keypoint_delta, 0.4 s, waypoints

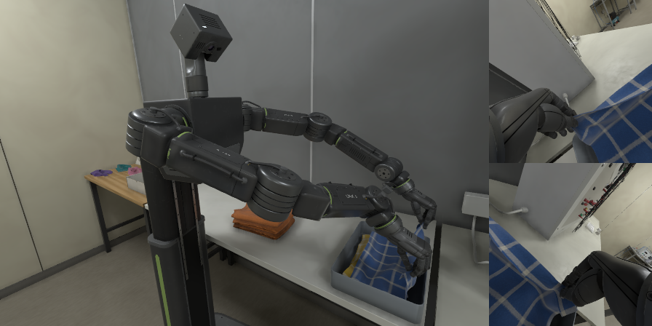R 405 434 506, 10 99 -1, 79 -9 -61, 0, tips 13 29 105, 18 40 105, 4 41 107, -10 38 102, -23 40 91. L 555 420 685, 6 100 -6, -77 9 64, 0, tips 14 -41 104, 20 -46 107, 3 -37 105, -11 -39 102, -23 -40 92. Base. Camera 547, -2 25 97, 100 6 0

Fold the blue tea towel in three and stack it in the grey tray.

R481504516493500506493501506t503531485i498485492m500488493r500500500l500500500 L479505518493499506494501506t503472484i496521490m501508495r500500500l500500500 B500500500
